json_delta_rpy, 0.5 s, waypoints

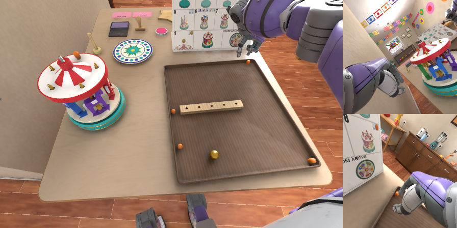R 611 -519 795, 0 -1 -100, -8 -100 1, 19, tips 15 23 125, 15 71 126, 6 43 74, -10 40 66. L 519 363 908, 43 -25 -87, -76 42 -50, 10, tips 15 -34 125, 21 -60 126, 4 -59 125, -12 -60 122. Base. Head -18 59. Camera 175 -20 1205, 48 -16 -86, -31 -95 0

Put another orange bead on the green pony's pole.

{"right": {"position": {"x": -0.3, "y": -1.0, "z": -0.4}, "rotation": {"roll": 0.1, "pitch": 0.0, "yaw": 0.0}, "thumb": {"thumb_x": 0.0, "thumb_y": -0.1, "thumb_z": 0.0}, "index": {"index_x": -0.5, "index_y": -0.1, "index_z": -0.5}, "middle": {"middle_x": -0.1, "middle_y": 0.3, "middle_z": 0.5}, "ring": {"ring_x": -0.1, "ring_y": 0.0, "ring_z": -0.3}}, "left": {"position": {"x": -0.2, "y": -0.9, "z": 0.4}, "rotation": {"roll": 0.1, "pitch": 0.0, "yaw": 0.0}, "thumb": {"thumb_x": -0.1, "thumb_y": 0.3, "thumb_z": -0.2}, "index": {"index_x": 0.0, "index_y": -0.2, "index_z": 0.0}, "middle": {"middle_x": 0.0, "middle_y": -0.3, "middle_z": 0.0}, "ring": {"ring_x": 0.0, "ring_y": -0.4, "ring_z": 0.0}}, "base": {"forward": -8.1, "left": -40.6, "turn_left": -0.3}}
